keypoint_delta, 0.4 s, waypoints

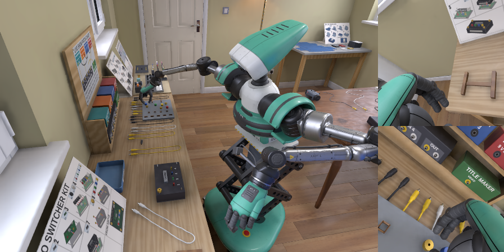R -299 749 1485, -1 100 -1, -98 -1 -17, 21, tips 15 29 124, 23 65 125, 6 65 125, -10 40 66, -21 39 60. L 148 604 422, -1 100 -1, 71 1 70, 25, tips 15 -27 124, 24 -67 125, 6 -67 125, -10 -40 66, -22 -39 59. Base. Camera 805, 0 54 84, 100 -1 0

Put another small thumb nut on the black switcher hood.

R500530497495499501504499502t500500500i500500500m500500500l499500500 L500500500503500503497500497t500501500i500500500m500500500r500500500l500500500 B500500500
